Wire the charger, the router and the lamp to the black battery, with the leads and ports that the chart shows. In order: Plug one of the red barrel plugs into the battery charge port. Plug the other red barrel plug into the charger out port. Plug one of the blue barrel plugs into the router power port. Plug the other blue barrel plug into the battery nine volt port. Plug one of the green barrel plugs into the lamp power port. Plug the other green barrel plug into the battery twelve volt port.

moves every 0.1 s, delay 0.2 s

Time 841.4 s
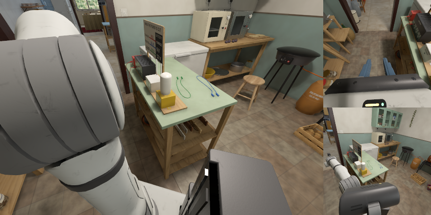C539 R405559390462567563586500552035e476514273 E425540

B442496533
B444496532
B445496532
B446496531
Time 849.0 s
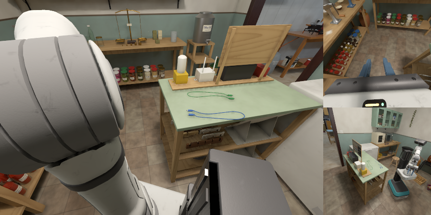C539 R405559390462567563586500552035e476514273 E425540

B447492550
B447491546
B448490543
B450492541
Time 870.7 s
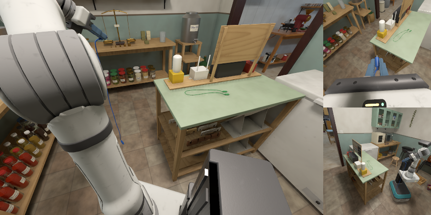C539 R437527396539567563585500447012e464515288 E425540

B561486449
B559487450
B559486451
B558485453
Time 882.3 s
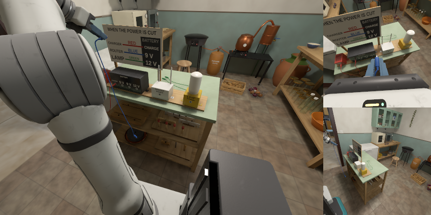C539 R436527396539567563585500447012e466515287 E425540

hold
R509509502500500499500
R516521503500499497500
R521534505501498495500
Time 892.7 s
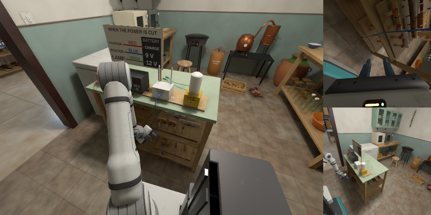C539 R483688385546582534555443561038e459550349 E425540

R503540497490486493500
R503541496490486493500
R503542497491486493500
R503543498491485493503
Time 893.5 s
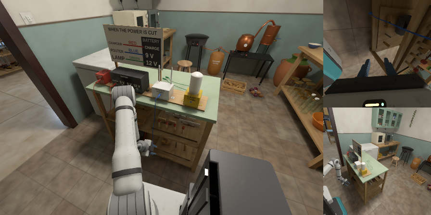C539 R485724383551580531510459591042e455586368 E425540

R504549499493484494500
R503551500494484494503
R504552501495483494500
R504552501495483494500
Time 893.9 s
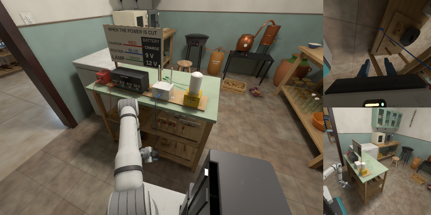C539 R487746382550579535483470594045e456610372 E425540

R504551502496484495500
R503550504498485495500
R503541504499487496500
R502530504500491497500
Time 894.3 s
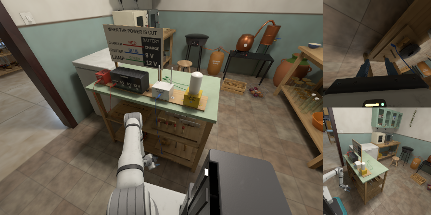C539 R489769383548577542458478588045e460634371 E425540

R501516503501495498500
R500506501
hold
hold
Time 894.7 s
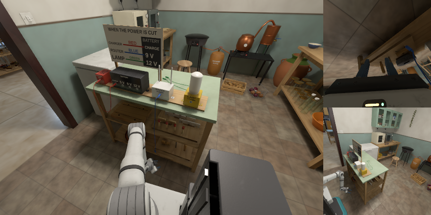C539 R490780385546575547447481583045e461643369 E425540

hold
hold
hold
hold
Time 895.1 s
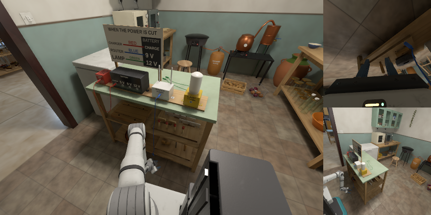C539 R490780385546575547447480583045e461643369 E425540

hold
hold
hold
hold
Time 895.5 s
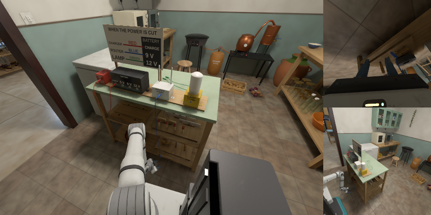C539 R490780385546575547447480583045e461643369 E425540

hold
hold
hold
hold
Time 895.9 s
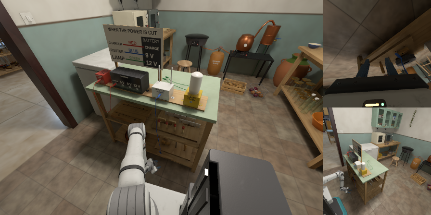C539 R490780385546575547447480583045e461643369 E425540

hold
hold
hold
hold
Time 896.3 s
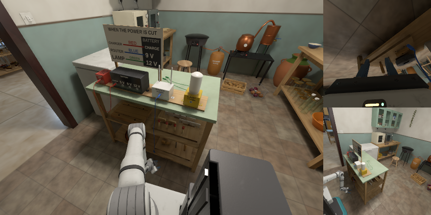C539 R490780385546575547447480583045e461643369 E425540

hold
hold
hold
hold
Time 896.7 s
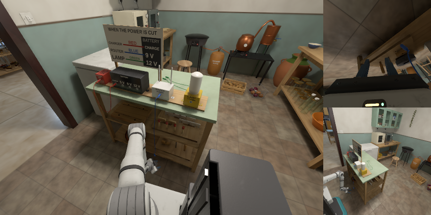C539 R490780385546575547447480583045e461643369 E425540

hold
hold
hold
hold
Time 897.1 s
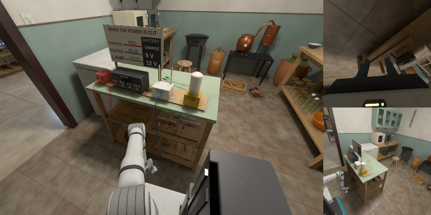C539 R490780385546575547447480583045e461643369 E425540

hold
hold
hold
hold
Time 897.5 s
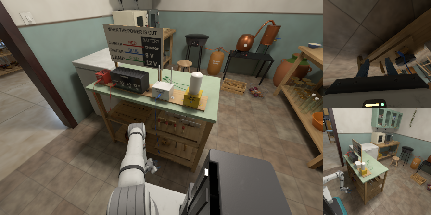C539 R490780385546575547447480583045e461643369 E425540

hold
hold
hold
hold
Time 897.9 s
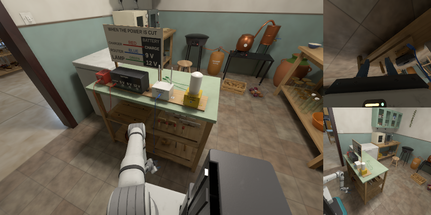C539 R490780385546575547447480583045e461643369 E425540

hold
hold
hold
hold
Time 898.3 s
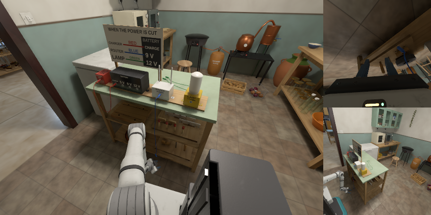C539 R490780385546575547447480583045e461643369 E425540

hold
hold
hold
hold
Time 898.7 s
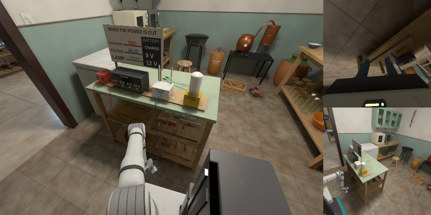C539 R490780385546575547447480583045e461643369 E425540

hold
hold
hold
hold
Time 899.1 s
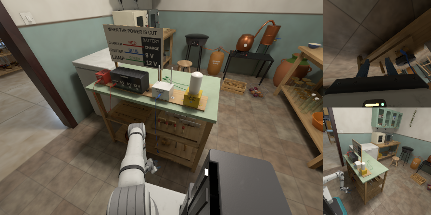C539 R490780385546575547447480583045e461643369 E425540

hold
hold
hold
hold
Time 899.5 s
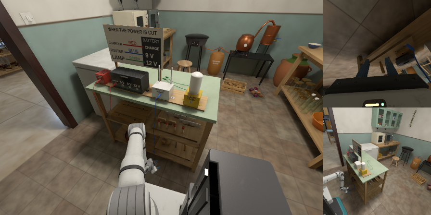C539 R490780385546575547447480583045e461643369 E425540

hold
hold
hold
hold
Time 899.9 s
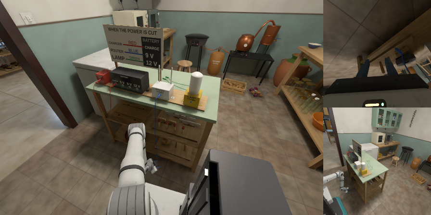C539 R490780385546575547447480583045e461643369 E425540

hold
hold
hold
hold
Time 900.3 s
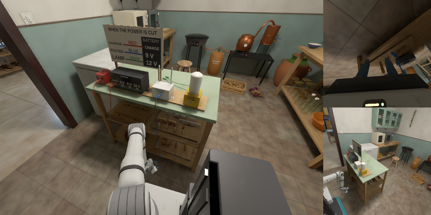C539 R490780385546575547447480583045e461643369 E425540

hold
hold
hold
hold
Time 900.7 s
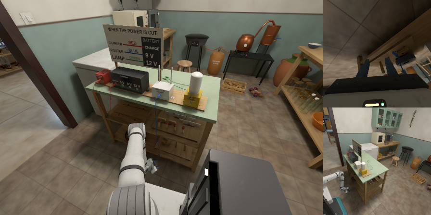C539 R490780385546575547447480583045e461643369 E425540

hold
hold
hold
hold
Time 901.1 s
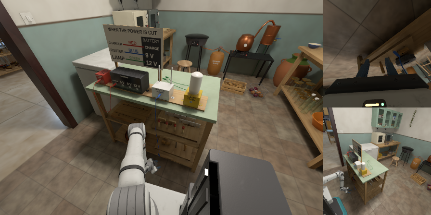C539 R490780385546575547447480583045e461643369 E425540

hold
hold
hold
hold
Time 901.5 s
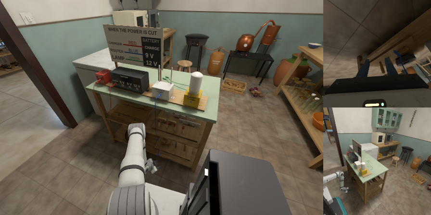C539 R490780385546575547447480583045e461643369 E425540

hold
hold
hold
hold
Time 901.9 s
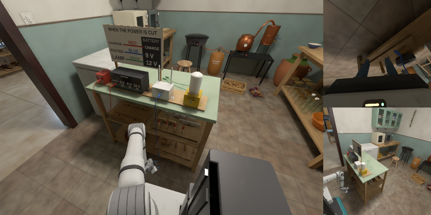C539 R490780385546575547447480583045e461643369 E425540

hold
hold
hold
hold
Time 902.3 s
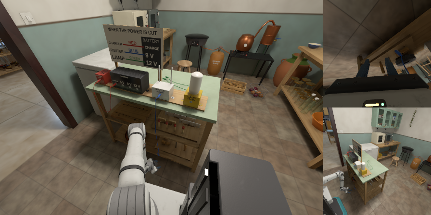C539 R490780385546575547447480583045e461643369 E425540

hold
hold
hold
hold
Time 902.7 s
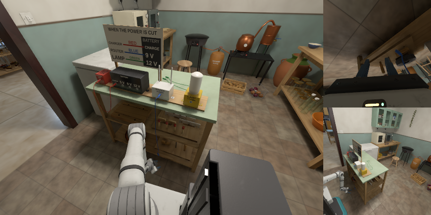C539 R490780385546575547447480583045e461643369 E425540

hold
hold
hold
hold
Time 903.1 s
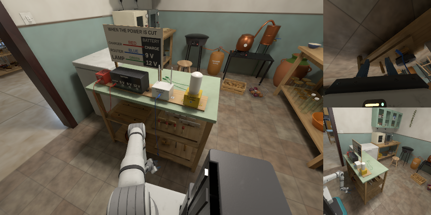C539 R490780385546575547447480583045e461643369 E425540

hold
hold
R497501503499497499500
R493502507499493497500
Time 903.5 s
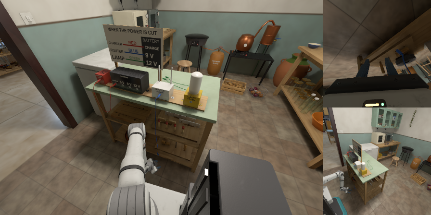C539 R490780385546575547447480583045e461643369 E425540

R489503511498489495500
R487504513498487494500
R486505514498486493500
R485505515497486493500
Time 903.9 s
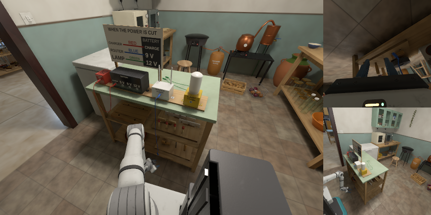C539 R485781389543574552435486574045e459645368 E425540

R485505515497486493500
R486505513498487494500
R489504510499489495500
R493502508499492496500
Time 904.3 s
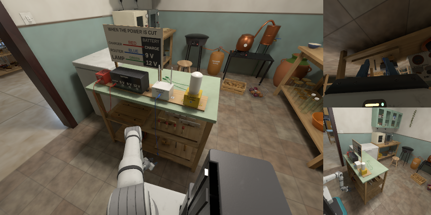C539 R479784395539571558420496559045e455649366 E425540

R497501503
R499500501
hold
hold
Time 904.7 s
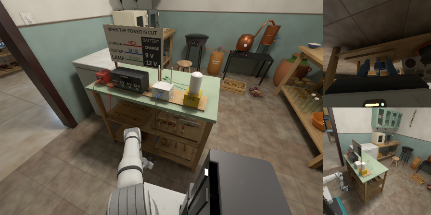C539 R477784397538571560415500553045e454650365 E425540

R502502503499498497500
R505504507499496494500
R508506511499495491500
R510506514499494488500
R511508515498493486500
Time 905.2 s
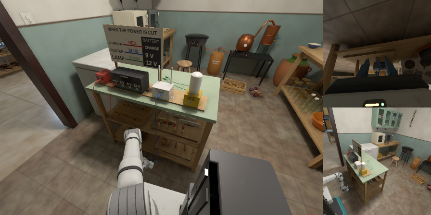C539 R479786400540568561413507549045e456653364 E425540

R511508515498493486500
R510506514499494488500
R508504514499495491496
R507502515499496494500
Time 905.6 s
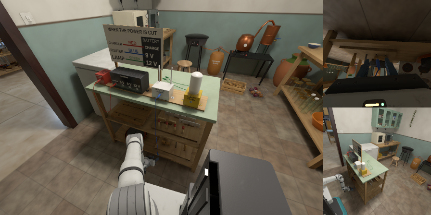C539 R484790407547561564412526540045e458661361 E425540

R507500515500498497492
R506499515500499499500
R505499512
R503499507
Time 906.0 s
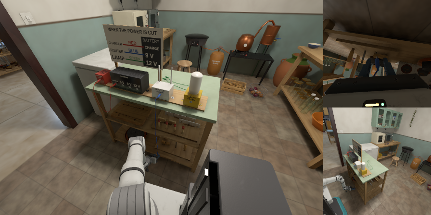C539 R486790413548559565412532536037e461664360 E425540

R501499502
hold
R500500500500500500463
hold
hold
